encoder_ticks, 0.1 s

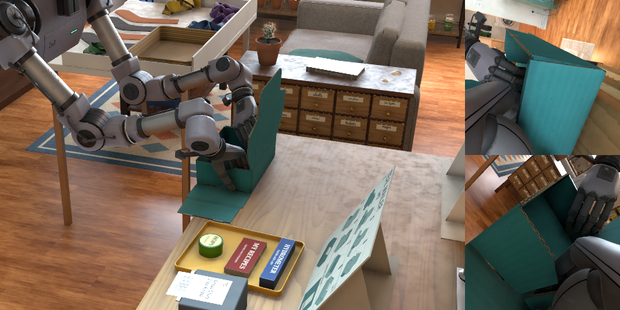R joints 32 -8 79 29 -89 -87, 620 -109 857, 35 0 -94, 2 100 1, 4, tips 14 34 123, 21 50 122, 5 55 125, -11 51 121, -29 53 109. L joints 26 -6 89 35 -83 -104, 630 112 876, 64 -7 -77, 12 99 1, 32, tips 15 -23 124, 23 -72 125, 5 -70 126, -13 -71 122, -33 -70 110. Torso joints 440. Base. Camera 1059 -1665 1781, -24 85 -46, 96 29 2
2417,1958,2950,2379,1031,1056,4,14,34,123,21,50,122,5,55,125,-11,51,121,-29,53,109,2347,1974,3059,2442,1108,863,32,15,-23,124,23,-72,125,5,-70,126,-13,-71,122,-33,-70,110,440,0,0,2048

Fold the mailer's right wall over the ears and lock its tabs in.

2408,1961,2940,2380,1039,1049,9,15,33,125,22,57,125,5,56,125,-11,51,121,-29,52,109,2359,1966,3050,2419,1080,890,52,15,-12,124,24,-84,125,5,-82,126,-14,-83,122,-36,-82,110,440,0,0,2048
